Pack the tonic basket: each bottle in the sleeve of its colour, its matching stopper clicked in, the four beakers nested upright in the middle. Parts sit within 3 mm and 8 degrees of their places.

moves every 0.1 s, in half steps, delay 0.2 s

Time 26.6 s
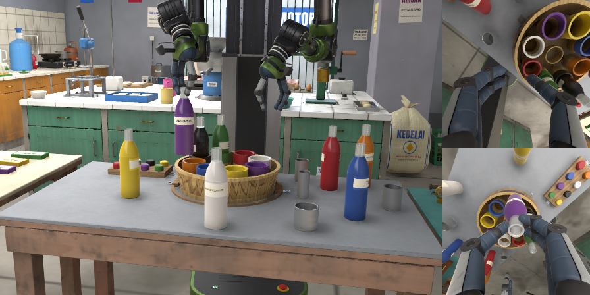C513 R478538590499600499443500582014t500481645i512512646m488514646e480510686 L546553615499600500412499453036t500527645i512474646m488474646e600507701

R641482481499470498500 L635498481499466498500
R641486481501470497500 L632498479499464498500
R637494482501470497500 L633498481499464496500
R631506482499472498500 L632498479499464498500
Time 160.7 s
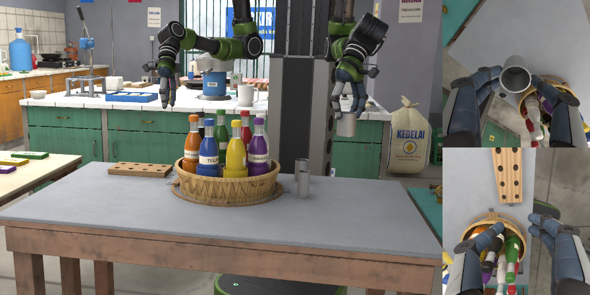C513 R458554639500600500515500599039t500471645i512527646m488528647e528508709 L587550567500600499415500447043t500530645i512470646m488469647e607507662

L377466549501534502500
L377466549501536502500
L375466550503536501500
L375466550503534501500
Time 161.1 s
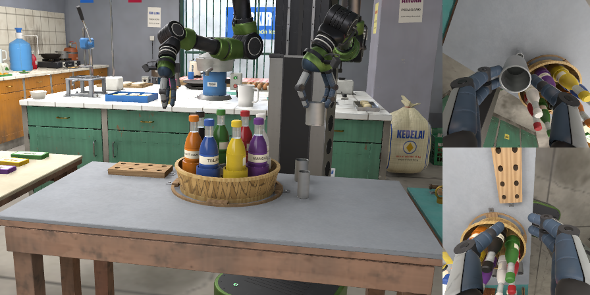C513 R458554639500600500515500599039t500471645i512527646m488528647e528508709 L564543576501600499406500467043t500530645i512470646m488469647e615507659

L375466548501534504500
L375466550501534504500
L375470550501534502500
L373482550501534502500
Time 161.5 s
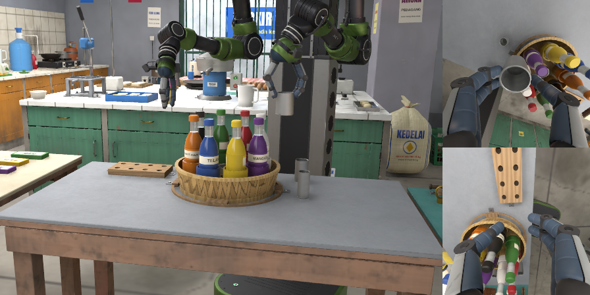C513 R458554639500600500515500599039t500471645i512527646m488528647e528508709 L546538583500600499401500484043t500530645i512470646m488469647e616509651

L375500550503534501500
L383532547503534501500
L396562541501532502500
L416590534501530502500
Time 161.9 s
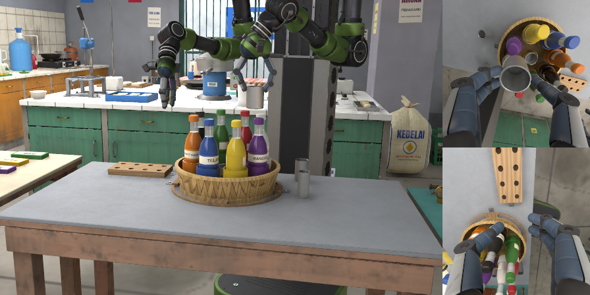C513 R458554639500600500515500599039t500471645i512527646m488528647e528508709 L522537592501600500400501506043t500530645i512470646m488469647e606510638

L437610525501526504500
L458624518501522504500
L472632511501518502500
L484630508501514502500
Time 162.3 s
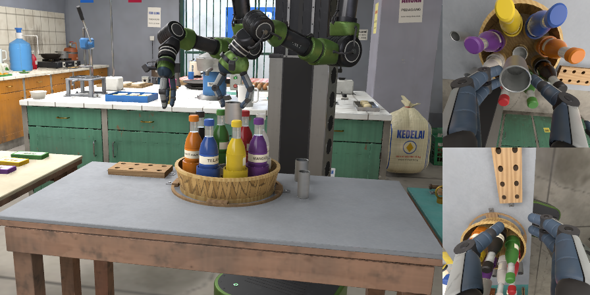C513 R458554639500600500515500599039t500471645i512527646m488528647e528508709 L511551596501600500402501520043t500530645i512470646m488470647e602510636

L493622504501510502500
L499600503
L501572502
L501540502
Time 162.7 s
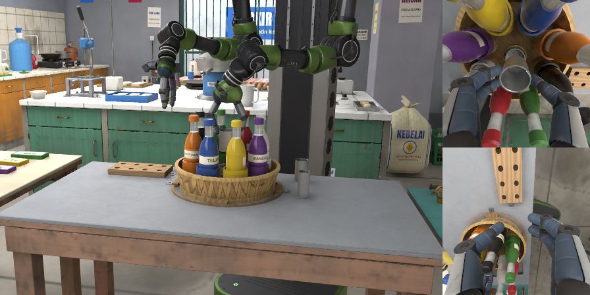C513 R458554639500600500515500599039t500471645i512527646m488528647e528508709 L508572598500600501404500528043t500530645i512470646m488470647e600510635

hold
hold
hold
L503508497
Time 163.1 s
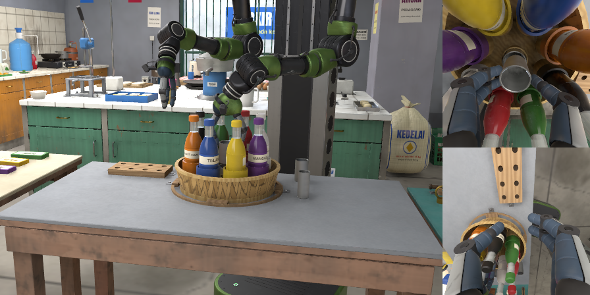C513 R458554639500600500515500599039t500471645i512527646m488528647e528508709 L508579598500600500404500529043t500530645i512470646m488469647e599509635

L504518494499500498500
L505530496
L504538499
L503550501
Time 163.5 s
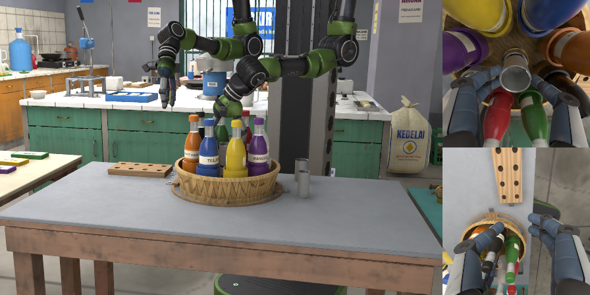C513 R458554639500600500515500599039t500471645i512527646m488528647e528508709 L508581597500600500404500529043t500530645i512470646m488469647e599509634

L501560502
L503554501
L503540501
L502522499
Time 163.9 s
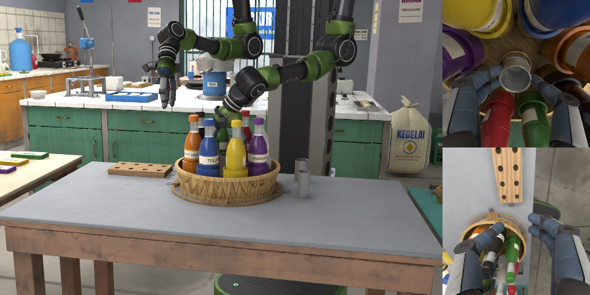C513 R458554639500600500515500599039t500471645i512527646m488528647e528508709 L508590597501600500404501529043t500530645i512470646m488469647e597509633

hold
hold
hold
Rt500496500i500505500m500505500 Lt500491498i500508499m500508499
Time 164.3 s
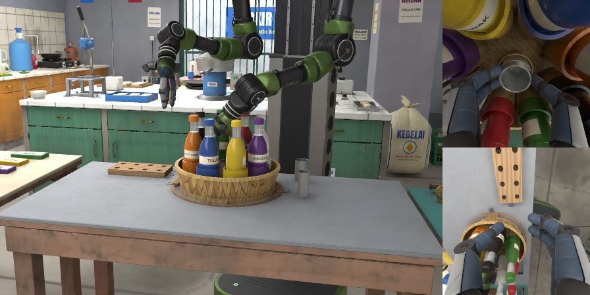C513 R458554639500600500515500599039t500471645i512527646m488528647e528508709 L508594597501600500404501529043t500530645i512470646m488470647e595509632

R502500499502500499500t500491500i500510500m500510500 L503502501500498500500t500497500i500503500m500503500
Rt500491500 Lt500501500i500499500m500499500
L503498503500496500500t500502500i500498500m500498500
R503498501 L503484503t500503500i500496500m500496500
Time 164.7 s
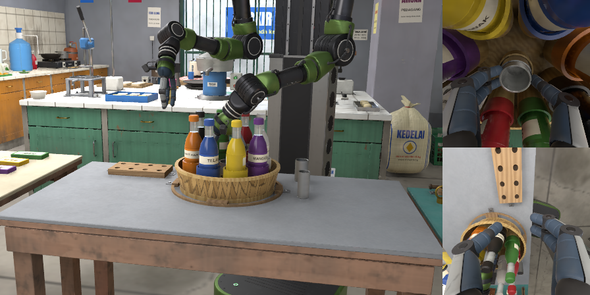C513 R458554639500600500515500599050t500466645i512533646m488533647e528508709 L508594597501600500404501528045t500531646i512469647m488469647e595509632

R504494501 L503464503t500504500i500496500m500495500
R513482500500496500500 L501430502t500510500i500491500m500490500
R527468498500490500500 L501402502
R556460492500478500500 L504380499501496502500m500494500
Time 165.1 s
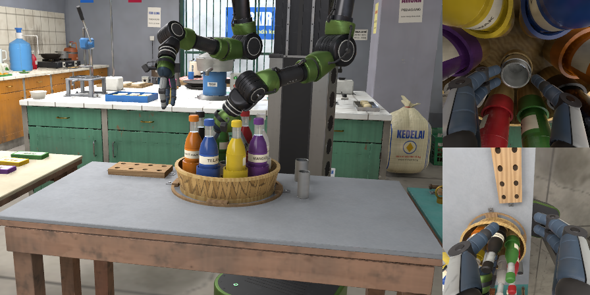C513 R458554639500600501515499599058t500462645i512537646m488537647e528508709 L508590597501600500404501527052t500535646i512466647m488465647e596509633

R588462486500470500500 L508370497500492500500
R613474479499462498500 L515366493500488500500
R627486477499460498500 L523368488500484500500i500499500
R633496477499460498500 L542382475500480500500
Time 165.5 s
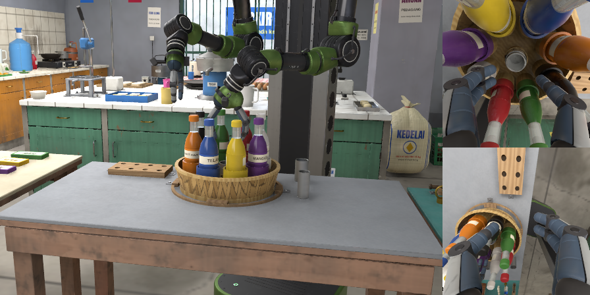C513 R468548637500600501503499600058t500462645i512537646m488537647e529507712 L509571596500600500403500524067t500543645i512459647m488458647e600510635

R635502476499460498500 L559402462500476500500
R635506476499458498500 L581442446501472497500
R635508474497458499500 L596482434501468497500
R637508476497458499500 L601512422499468498500
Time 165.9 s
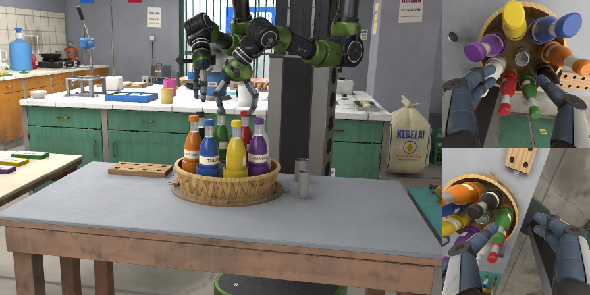C513 R490547633500600501479499598058t500462645i512537646m488537647e528505723 L516552592499600500401499512067t500543645i512458647m488458647e603510637

R635508476499458498500 L598528415500466500500
R635508476499458498500 L591534405497466499500
R635508474499458498500 L582536397499466498500
R637508474499460498500 L570536388497466499500
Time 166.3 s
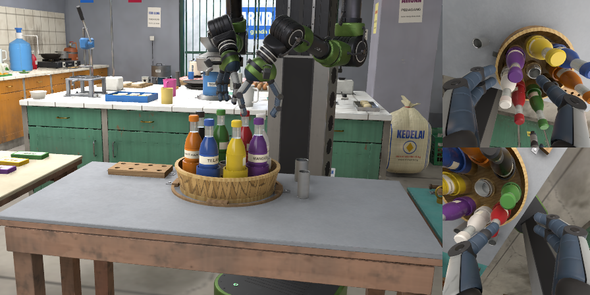C513 R512549628499600501456499590058t500462645i512537646m488537647e518504729 L532553579499600501400499493067t500543645i512458647m488458647e608510641

R637508474499460498500 L560538383497466499500
R637510474499458498500 L553542386497468499500
R635516474499458498500 L545544394497470499500
R631530476501458497500 L533544422500478500500
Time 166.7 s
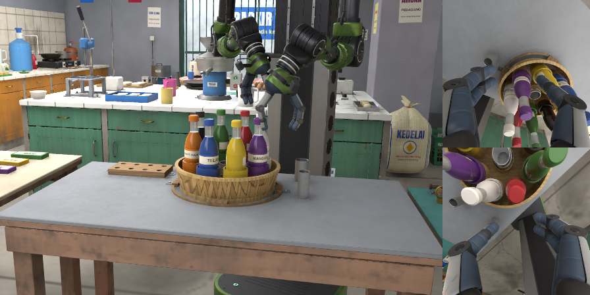C513 R535550624499600501436499577058t500462645i512537646m488537647e508506722 L544559560500600501404500474067t500543645i512458647m488458647e606510639

R623548478501458496500 L521538449498484501500
R609570481501460496500 L511526475
R594590484499462498500 L506512492497496499500
R574608488499468498500
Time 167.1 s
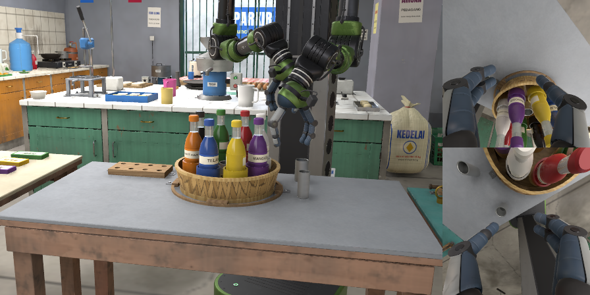C513 R556556620499600501419499559058t500462645i512537646m488537647e506509709 L549566547499600501408500461067t500543645i512458647m488458647e603510632

R554620491499472498500
R535624492499476498500
R522618495499480498500
R512596498497486499500
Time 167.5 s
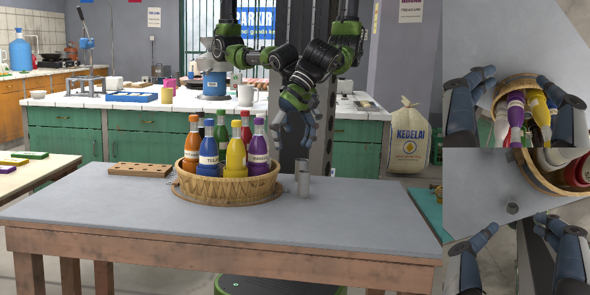C513 R568574618499600501409499542058t500462645i512537646m488537647e510510700 L550567546500600500408500460067t500543645i512458647m488458647e603509631

R504570501497492499500
R501540502 L499498503
R501518502499498498500
hold
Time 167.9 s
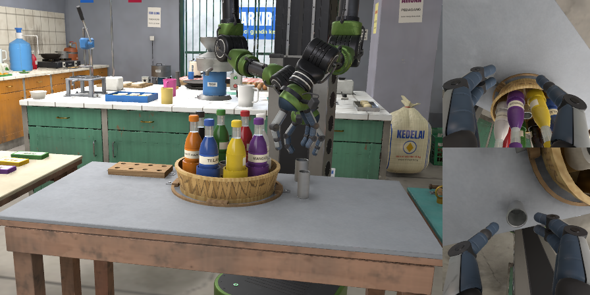C513 R571590617499600501406499535058t500462645i512537646m488537647e513510695 L550568546500600500408500460067t500543645i512458647m488458647e603509631

hold
hold
hold
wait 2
L499498503
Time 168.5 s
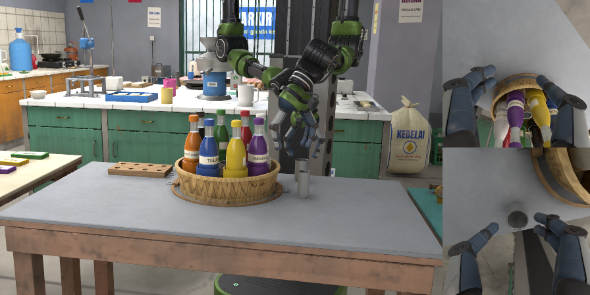C513 R571591617500600501406500534058t500462645i512537646m488537647e513510694 L549567546500600500408500460067t500543645i512458647m488458647e603509631

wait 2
R497514503t500505500i500495500m500495500 L499498503
R497526503498500501500 L499496503
R497532503t500505500m500495500
R499530503t500505500i500495500m500495500 L499496503
R499520503t500505500i500496500m500495500
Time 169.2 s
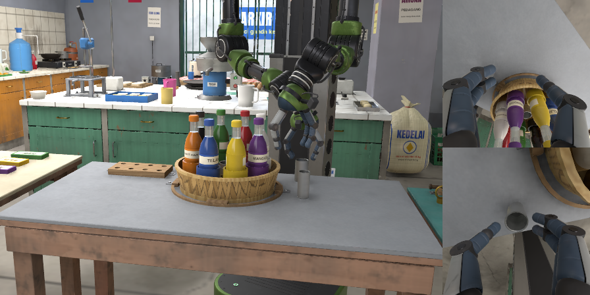C513 R570594617500600500406500534051t500465645i512534646m488534647e513510694 L549567546500600500408500460067t500543645i512458647m488458647e603509631

Rt500505500i500496500m500495500
R499502503t500505500i500496500m500495500 L499498503500498500500
Rt500505500i500496500m500495500
Rt500505500i500496500m500495500
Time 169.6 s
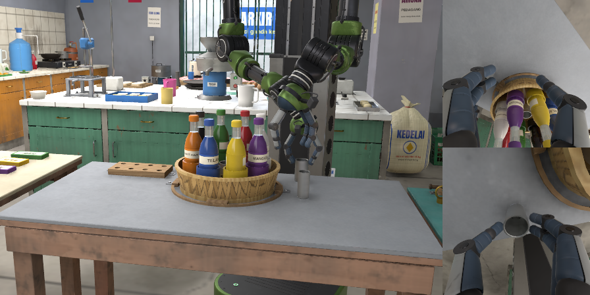C513 R570597617500600500406500534041t500471646i512529646m488529647e514510693 L549567546500600500408500460067t500543645i512458647m488458647e602509631

Rt500499500i500496501m500500499
Rt500503499i500499500m500498499
Rt500508498i500496499m500494499
Rt500514496i500493498m500490498
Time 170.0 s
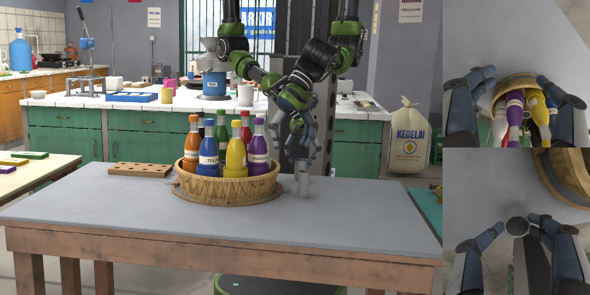C513 R570597617500600500406500534038t500472646i512527647m488527647e514510693 L549567546500600500409500460067t500543645i512458647m488458647e602509631

R501496502t500514496i500491498m500489498
R501482502i500490497m500488497
R501462502500502500500
R499432503500504500500
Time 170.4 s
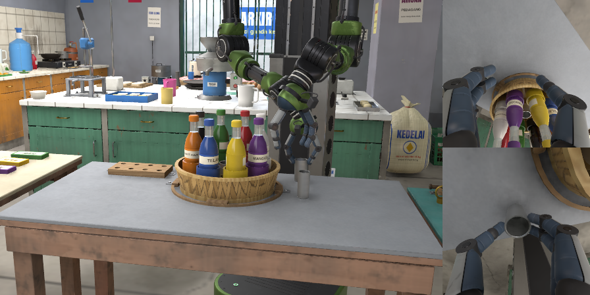C513 R570597617500600500406500534035t500475645i512527647m488526647e514510693 L549567546500600500409500460067t500543645i512458647m488458647e602509631

R497406503500506500500
R494382502500506500500
R489372506500508500500
R485366505500510500500
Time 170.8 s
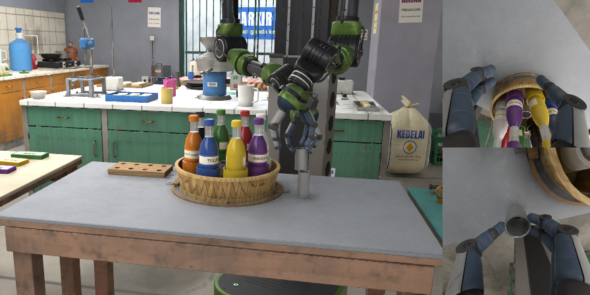C513 R570585617500600500407500536034t500474645i512526646m488526647e512510696 L549567546500600500409500460067t500543645i512458647m488458647e602509631

R477366508500510500500
R470368510500512500500
R460372511501512502500
R444382516501516502500
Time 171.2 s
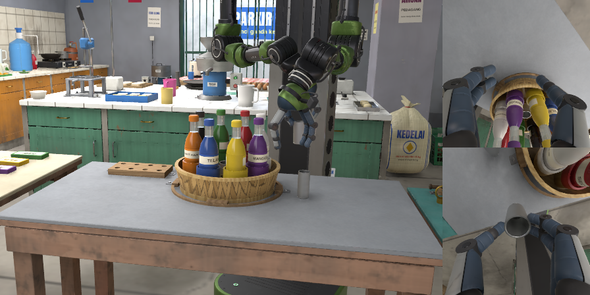C513 R567563618500600499409501541034t500474645i512526646m488526647e510510701 L549567546500600500409500460067t500543645i512458647m488458647e602509631

R427392520501516502500
R404416523503520501500
R387438523502520499500
R375454512500522500500
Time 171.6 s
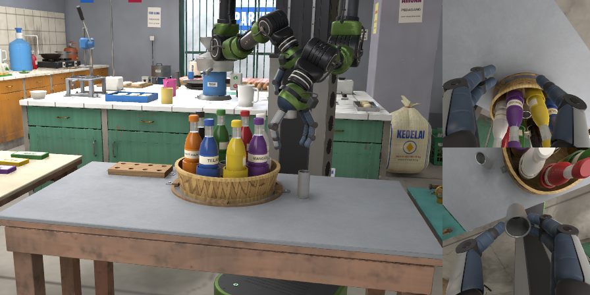C513 R557543620500600499413501549034t500474645i512526646m488526647e508509705 L549567546500600500409500460067t500543645i512458647m488458647e602509631

R372462496501520502500
R377464473501520502500
R384466450501520502500
R394472428501522502500
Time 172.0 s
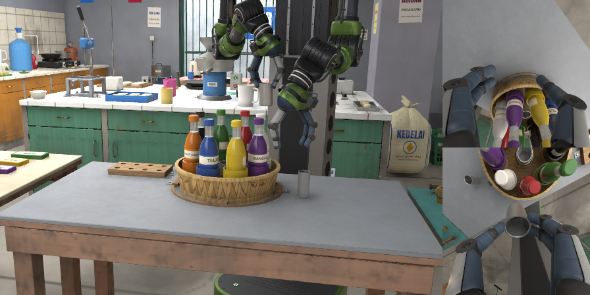C513 R537535621501600500420501559034t500474645i512526646m488526647e509508712 L549567546500600500409500460067t500543645i512458647m488458647e602509631

R402484414501522502500
R415516414501520502500
R430552422499518503500
R447590442499516503500
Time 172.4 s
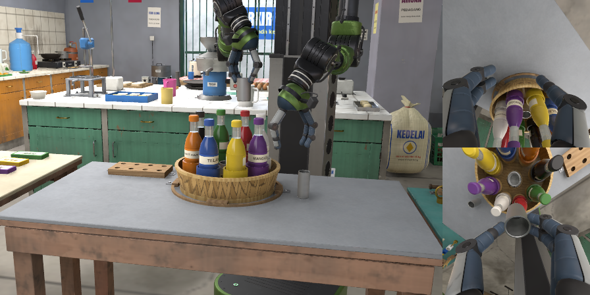C513 R519531609501600500428500569034t500474645i512526646m488526647e512510702 L549567546500600500409500460067t500543645i512458647m488458647e602509631

R463612458499514503500 L501498504
R475628475499512503500
R484632484498512501500
R491632490498510501500
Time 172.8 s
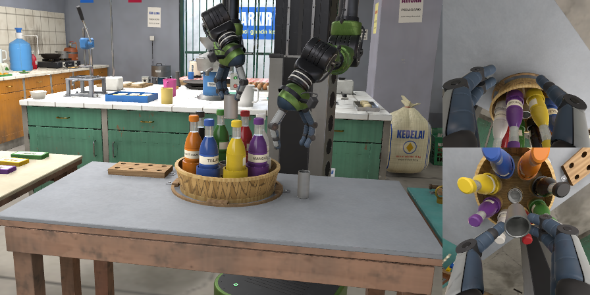C513 R510545599500600501434500575034t500474645i512526646m488526647e512510695 L549567546500600500409500460067t500543645i512458647m488458647e603509631

R494624496498508501500
R498600501
R501572502
R501540502
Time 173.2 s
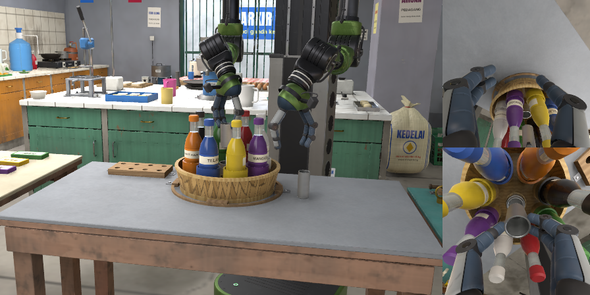C513 R508567597500600501439500579034t500474645i512526646m488526647e512510696 L549567546500600500409500460067t500543645i512458647m488458647e603509631

R501520502
hold
hold
hold
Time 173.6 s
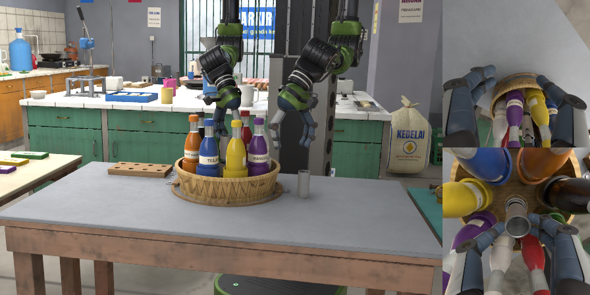C513 R508574597500600500439500579034t500474645i512526646m488526647e512510696 L549567546500600500409500460067t500543645i512458647m488458647e603509631

hold
R503502501502500499500
R504508499506500500500
R503522497508500499500
R501538497
R501562497504500499500
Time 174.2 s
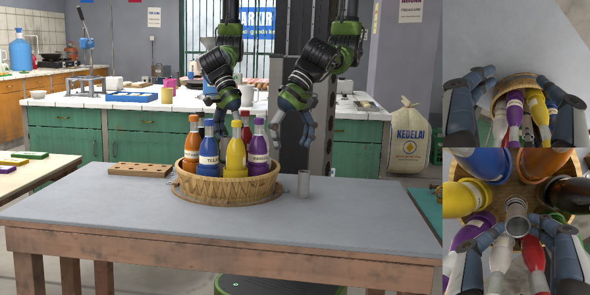C513 R508575597500600501439499579034t500474645i512526646m488526647e512510695 L549567546500600500409500460067t500543645i512458647m488458647e603509631

R501576502
R501568502
R501550502
R501526502
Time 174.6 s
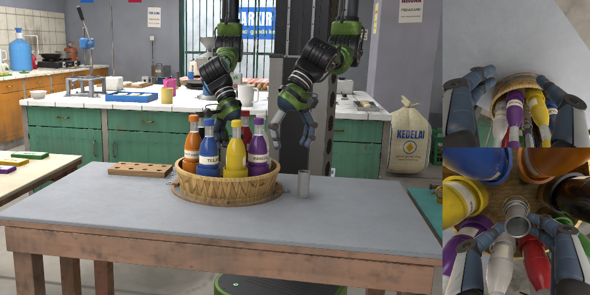C513 R509584596501600505439497579034t500474645i512526646m488526647e511510691 L549567546500600500409500460067t500543645i512458647m488458647e603509631

hold
hold
hold
R501500502500502500500t500509498i500492498m500491498 L508510516498502501500t500496500i500504500m500504500
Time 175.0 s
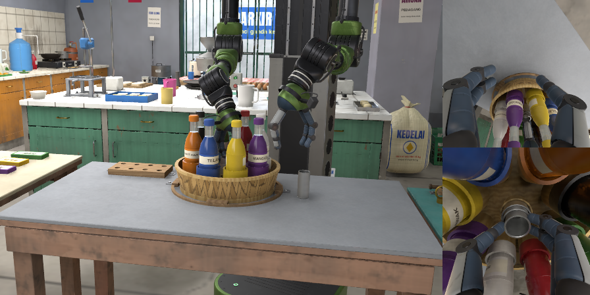C513 R509591597501600505439497579034t500474645i512526646m488526647e511510690 L549567546500600500409500460067t500543645i512458647m488458647e603509631

Rt500503499i500497499m500497499 L517522532498504501500t500495500i500505500m500505500
R501498502500504500500t500499500i500501500m500501500 L529540556498506501500t500495500m500505500
R501494502t500498500i500502500m500502500 L538554576500506500500t500495500i500505500m500505500
R501480504498504501500t500497500i500503500m500503500 L545564591500508500500t500498500i500501500m500501500
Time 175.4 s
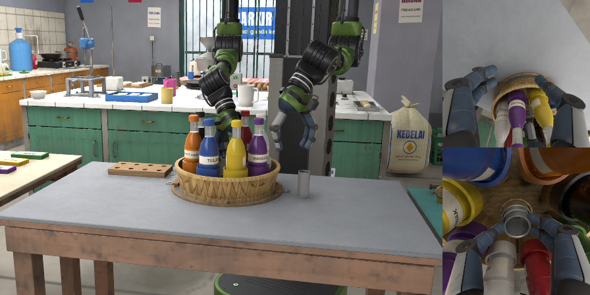C513 R509591596501600505440497580036t500473645i512527646m488527647e511510690 L550569549500600500408500461061t500539645i512462647m488462647e604510633

R501462504496502501500t500496500i500504500m500504500 L549568596500508500500t500494499i500505499m500505499
R499432503t500490500i500510500m500510500 L549568596500508500500t500498500i500502500m500502500
R498404501496502501500i500508500m500508500 L545564591500508500500t500493499i500506499m500506499
R497382503496506501500 L537552572500508500500t500501500i500501500m500500501
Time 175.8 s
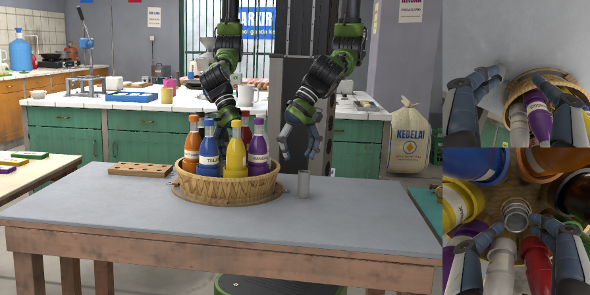C513 R509587597500600503441497581043t500470645i512530646m488530647e511510691 L558580564500600500406500465052t500535645i512465646m488465646e609510646

R494372506496510501500 L526538553
R482366510496516501500 L514520531
R469370514498520501500
R446390526500526500500 L502502506i500499500
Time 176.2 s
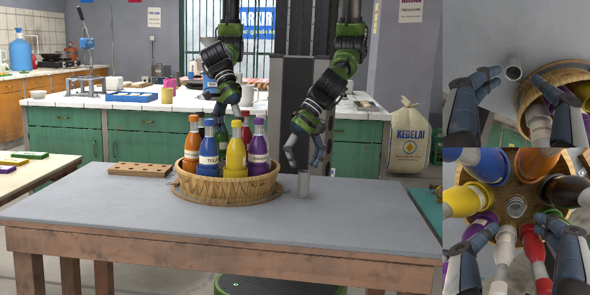C513 R508567597500600501444499583057t500462645i512537646m488537647e512510696 L564589575500600500405500469050t500534645i512468646m488466647e614508656

R423414536500530500500
R402454547500534500500
R390488555500536500500
R387514565501538502500
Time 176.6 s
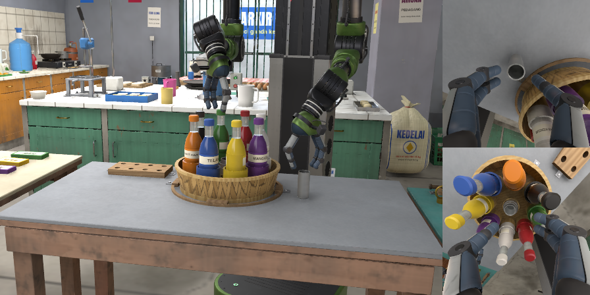C513 R498550601500600500457500590058t500462645i512537646m488537647e513510699 L564589576500600500405500469051t500535645i512467646m488466647e614508657

R390524574501538502500
R396528587501538502500
R405528595501538502500
R414530604501538502500
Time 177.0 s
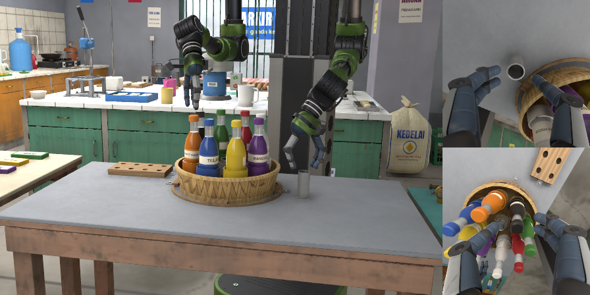C513 R479551612500600499478501598058t500462645i512537646m488537647e515510703 L564589576500600500405500469051t500535645i512467646m488466647e614508657

R422534608501538502500
R433546602501536502500
R443558588503532501500
R462560563503524501500
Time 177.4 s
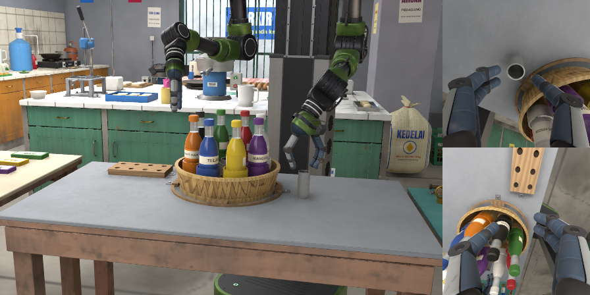C513 R464556629501600499500501600058t500462645i512537646m488537647e523509708 L564589576500600500405500469051t500535645i512467646m488466647e614508657

R477554537501516502500
R491536518
R498518507501504502500
hold
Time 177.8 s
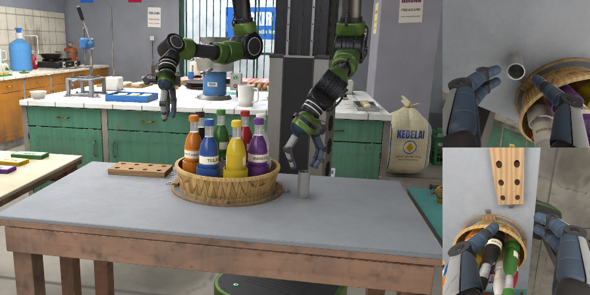C513 R458566639501600500514500599058t500462645i512537646m488537647e528508709 L564589576500600500405500469051t500535645i512467646m488466647e614508657

hold
hold
L502512499t500495500i500504500m500506499
L503526497
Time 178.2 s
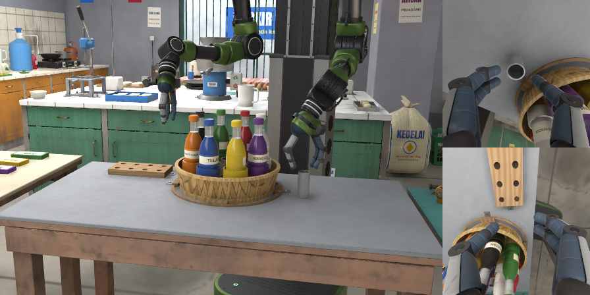C513 R458567639500600500515500599058t500462645i512537646m488537647e529508709 L564589576500600500405500469051t500535645i512467646m488466647e614508657

L503534497i500504500
L504530499t500496500i500504500m500505500
L502518499t500496500i500504500m500504500
Lt500496500i500504500m500504500
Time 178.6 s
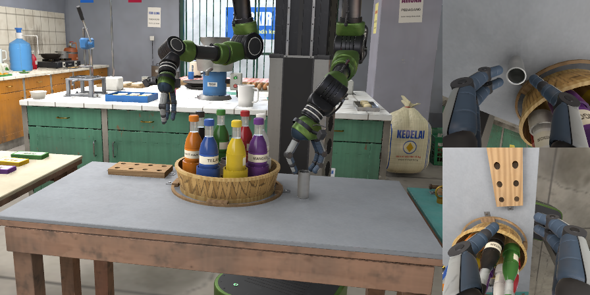C513 R458567639500600500515500599058t500462645i512537646m488537647e529508709 L564593576500600500405500469042t500530645i512470646m488471646e614508656

Lt500496500i500504500m500504500
Lt500496500i500504500m500504500
Lt500496500i500504500m500504500
Lt500496500i500504500m500504500
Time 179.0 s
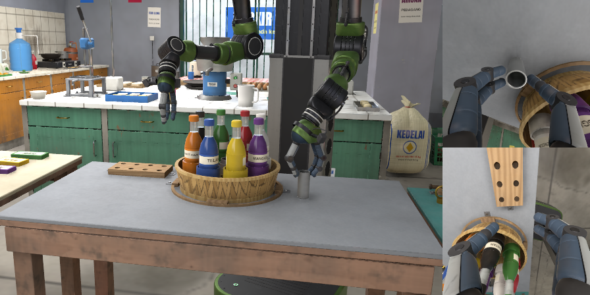C513 R458567639500600500515500599058t500462645i512537646m488537647e529508709 L564595576500600500405500469033t500526645i512475646m488476646e613508655

Lt500501500i500504500m500499500
Lt500499500i500499500m500501500
Lt500495498i500503499m500504499
L503498501t500489497i500506498m500508498
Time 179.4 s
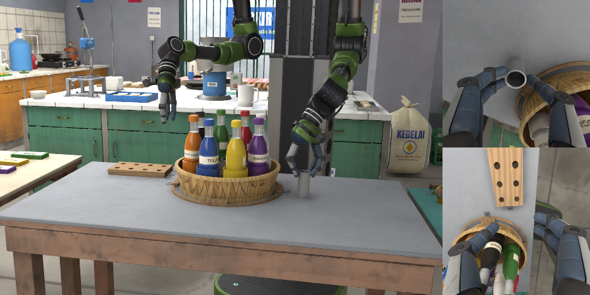C513 R458567639500600500515500599058t500462645i512537646m488537647e529508709 L564595576500600500405500469030t500524645i512478646m488477647e613508655

L501484502t500487495i500509497m500510497
L501462502500502500500t500488496
L500430500500504500500i500510498m500510497
L499404503500506500500i500510497m500511497
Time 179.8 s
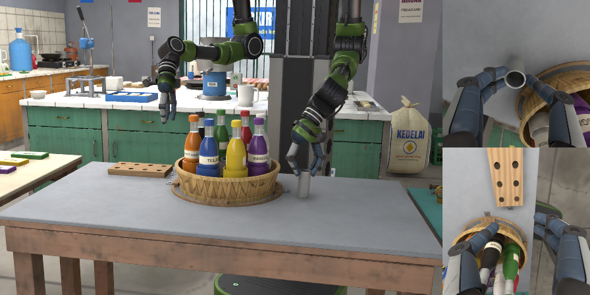C513 R458567639500600500515500599058t500462645i512537646m488537647e529508709 L564594576500600500405500469026t500522644i512478646m488478646e613508655

L497382503500508500500
L496372506499508498500
L493364504500510500500
L489364506502510499500
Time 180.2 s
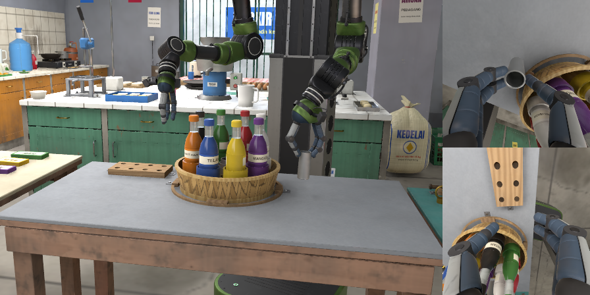C513 R458567639500600500515500599058t500462645i512537646m488537647e529508709 L564575576500600499404500473026t500521644i512478646m488478646e615507659

L484364508502512499500
L478366509502512499500
L467370515500514500500
L454378520500516500500
